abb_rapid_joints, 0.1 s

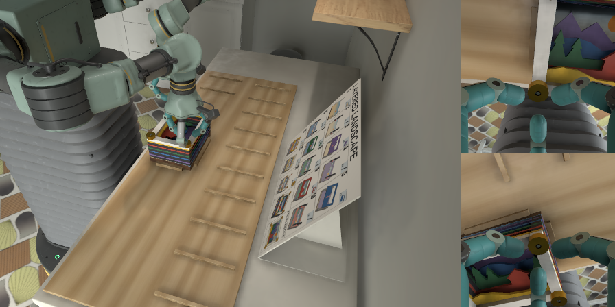R joints 99 27 -98 102 -115 102 0, 482 -97 938, 0 0 -100, -74 -67 1, 31, tips 0 -24 133, 20 12 133, -20 12 133. L joints 104 23 -100 123 -111 95 14, 378 58 938, 0 0 -100, 58 -82 0, 31, tips 0 23 132, 20 -12 132, -20 -12 133. Torso joints 324. Base. Camera 770 -735 1499, -19 73 -66, 96 28 3
T_ROB_R: MoveAbsJ [99.3,27.0,-97.8,102.5,-114.6,102.4,0.4], vmax, fine, tool0;
T_ROB_R: g_MoveTo 30.7;
T_ROB_R: Set_thumb [0.0,-23.9,132.5];
T_ROB_R: Set_index [19.7,12.1,132.7];
T_ROB_R: Set_middle [-19.9,11.7,132.9];
T_ROB_L: MoveAbsJ [103.6,23.4,-100.4,122.9,-111.0,94.6,14.4], vmax, fine, tool0;
T_ROB_L: g_MoveTo 30.7;
T_ROB_L: Set_thumb [0.0,23.2,132.1];
T_ROB_L: Set_index [20.2,-11.9,132.5];
T_ROB_L: Set_middle [-20.4,-11.6,132.6];
Set_torso [323.8];
Set_base [0.0,0.0,0.0];

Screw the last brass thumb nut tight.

T_ROB_R: MoveAbsJ [98.5,27.0,-98.1,102.7,-115.3,101.8,0.9], vmax, fine, tool0;
T_ROB_R: g_MoveTo 30.3;
T_ROB_R: Set_thumb [0.0,-23.8,132.5];
T_ROB_R: Set_index [19.2,12.0,133.0];
T_ROB_R: Set_middle [-19.8,11.6,133.0];
T_ROB_L: MoveAbsJ [102.8,23.2,-100.9,123.0,-111.8,94.1,14.8], vmax, fine, tool0;
T_ROB_L: g_MoveTo 30.8;
T_ROB_L: Set_thumb [0.0,22.9,132.1];
T_ROB_L: Set_index [19.7,-12.2,132.7];
T_ROB_L: Set_middle [-20.5,-11.7,132.5];
